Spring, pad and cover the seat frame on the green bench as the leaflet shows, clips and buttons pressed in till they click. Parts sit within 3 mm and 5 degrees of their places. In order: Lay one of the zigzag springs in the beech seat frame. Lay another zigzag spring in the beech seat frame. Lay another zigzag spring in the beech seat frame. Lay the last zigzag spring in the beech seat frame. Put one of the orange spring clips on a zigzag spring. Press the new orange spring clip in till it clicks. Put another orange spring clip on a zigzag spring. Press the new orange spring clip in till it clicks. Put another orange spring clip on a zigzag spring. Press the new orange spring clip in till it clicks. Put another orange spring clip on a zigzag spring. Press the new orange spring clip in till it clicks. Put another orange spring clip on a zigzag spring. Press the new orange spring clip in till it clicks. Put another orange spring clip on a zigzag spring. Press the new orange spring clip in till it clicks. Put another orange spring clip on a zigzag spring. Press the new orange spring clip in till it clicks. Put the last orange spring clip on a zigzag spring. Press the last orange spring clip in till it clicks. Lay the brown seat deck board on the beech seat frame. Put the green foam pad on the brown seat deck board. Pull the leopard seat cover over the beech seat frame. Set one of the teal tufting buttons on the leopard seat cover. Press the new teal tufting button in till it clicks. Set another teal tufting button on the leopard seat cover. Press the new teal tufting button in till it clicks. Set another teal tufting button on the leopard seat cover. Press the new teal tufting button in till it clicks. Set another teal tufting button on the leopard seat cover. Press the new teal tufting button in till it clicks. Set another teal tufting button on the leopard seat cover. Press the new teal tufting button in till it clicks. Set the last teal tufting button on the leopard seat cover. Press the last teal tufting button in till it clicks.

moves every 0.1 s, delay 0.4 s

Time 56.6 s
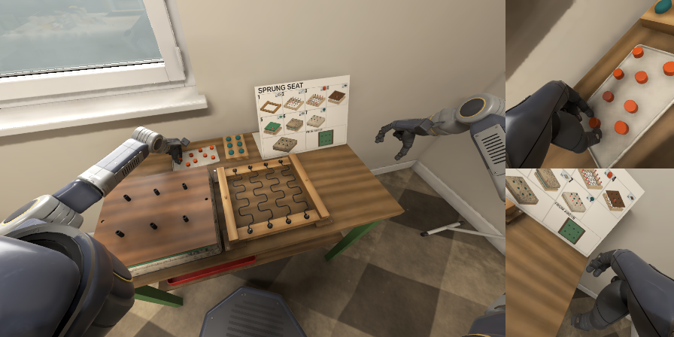C549 R621608365500600500477500597072t515503625i523590626m506591626r490540566l479539560e621573265 L424647391499600500504500400010t515471624i515436625m506456575r490460566l479461559e395589292 E511550

Lt501492497i501508497m500500497r500500497l500499498
L500496499t501488496i502511496l501500497
L500491499m500500497r500500497l501499497
L501484499m500500497r500500497l501499498
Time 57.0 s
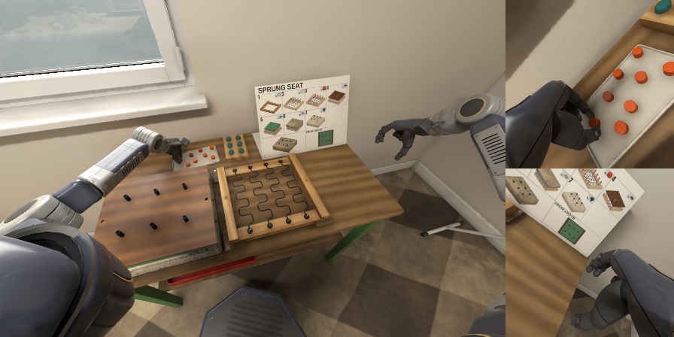C549 R621608365500600500477500597072t515503625i523590626m506591626r490540566l479539560e621573265 L424647391499600500504500400006t515468625i515438626m506456575r490460566l479461559e395589292 E511550

L506479499m500500497r500500497l500500498
L521477498i501510497m500500497r500500497l500500498e500489509
L537479497e505490515
L546483497m500500497r500500497l500499498e510494518
